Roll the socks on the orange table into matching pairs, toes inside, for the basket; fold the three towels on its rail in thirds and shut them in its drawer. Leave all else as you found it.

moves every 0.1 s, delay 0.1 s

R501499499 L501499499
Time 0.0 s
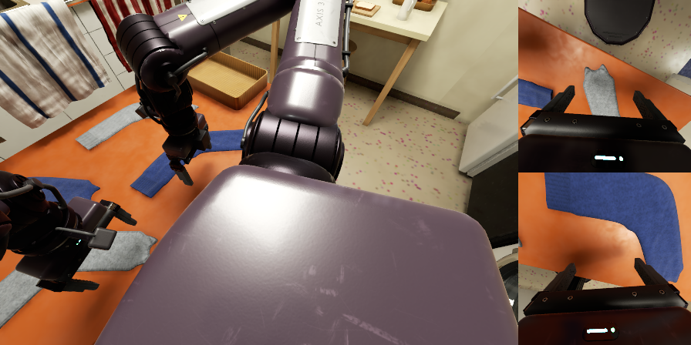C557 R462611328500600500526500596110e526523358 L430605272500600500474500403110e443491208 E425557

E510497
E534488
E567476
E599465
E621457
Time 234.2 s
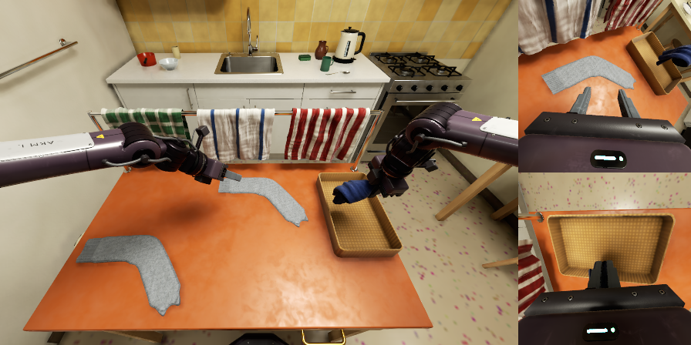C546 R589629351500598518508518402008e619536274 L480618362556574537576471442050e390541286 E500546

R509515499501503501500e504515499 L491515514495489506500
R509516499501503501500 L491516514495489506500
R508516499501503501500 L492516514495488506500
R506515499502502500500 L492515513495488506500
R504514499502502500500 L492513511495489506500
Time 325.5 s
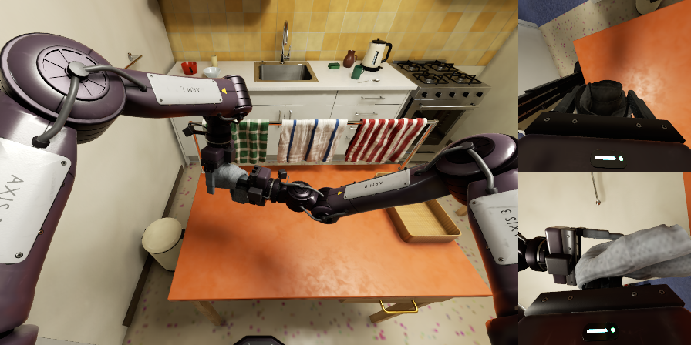C546 R476609352405500531496599487012e586554304 L470617352491595470530531590082e448525304 E500546

L500499498500500500496
hold
L499500497501500500496
L499500497
L499499498500500500496
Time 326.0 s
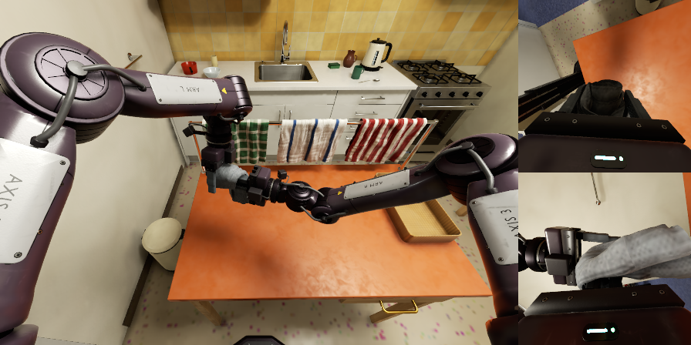C546 R475609352405500531496599487012e586554304 L470617351490595471530531590074e447525304 E500546

hold
L499500498500500500496
hold
L499500498500500500496
hold
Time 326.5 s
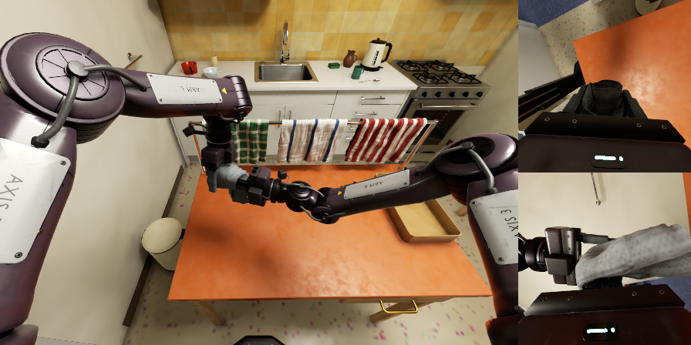C546 R475609352405500531496599487012e586554304 L470617351490595471530531590062e448525304 E500546

L500499497500500500497
hold
hold
L499500498500500500496
hold
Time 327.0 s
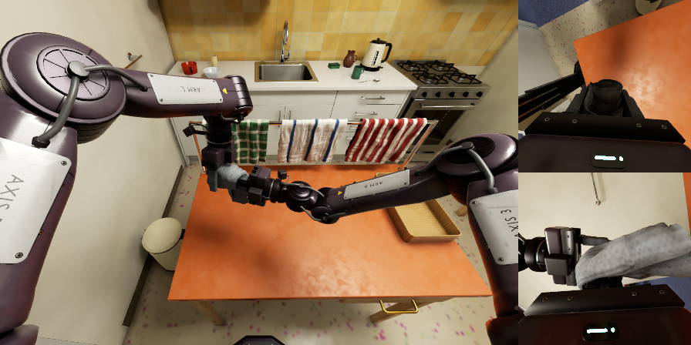C546 R476609352405500531496599487012e586554304 L471617351490595470530531590055e448525304 E500546

L499500498500500500496
hold
L499499497500500500496
hold
L499500498500500500497
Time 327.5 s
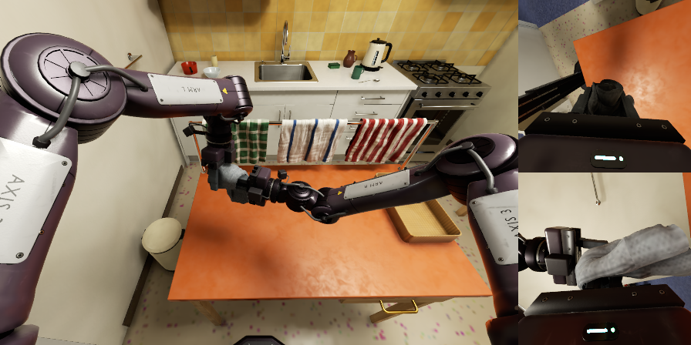C546 R476609352405500531496599487012e586554304 L470617351490595470530531590047e448525304 E500546

hold
hold
L500499498501500500496
hold
L499500498500500500496
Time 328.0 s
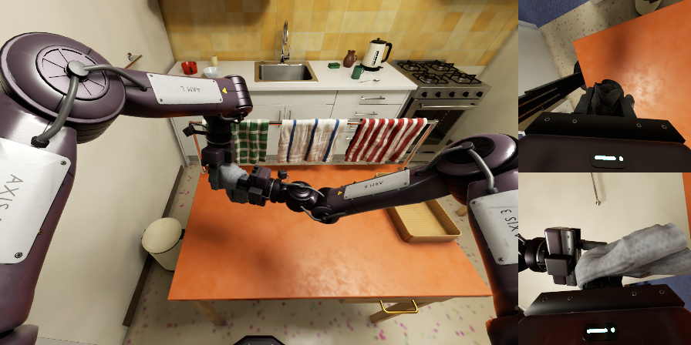C546 R476609352405500531496599487012e586554304 L470617351490595471530531590041e448524304 E500546

hold
L500500498500500500496
hold
L500499498500499500496
hold
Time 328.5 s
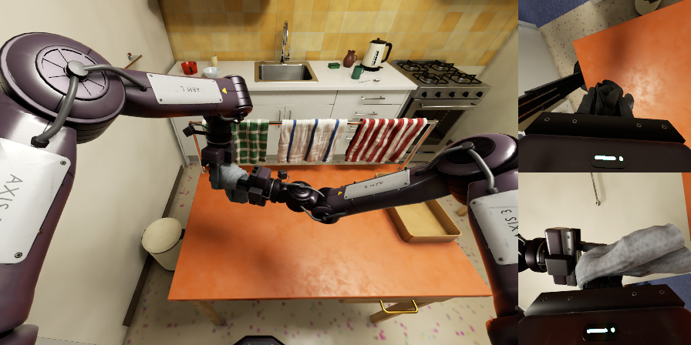C546 R476609352405500531496599487012e586554304 L470617351490595471530531590032e448525304 E500546

L499500497500500500497
hold
L500500498
L500500498500500500496
hold
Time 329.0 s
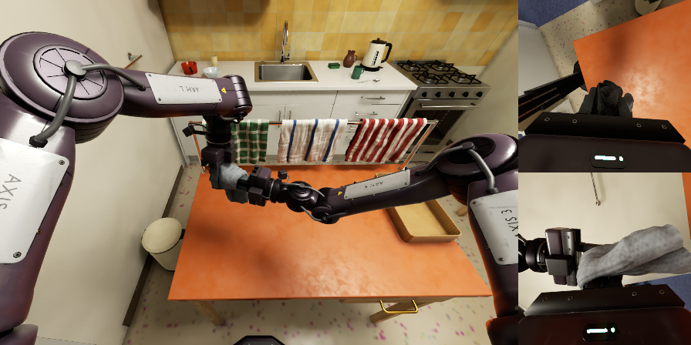C546 R476609352405500531496599487012e586554304 L470617352490595471530531591029e447524304 E500546

L500499497499500500496
hold
L500500498500500500496
hold
hold
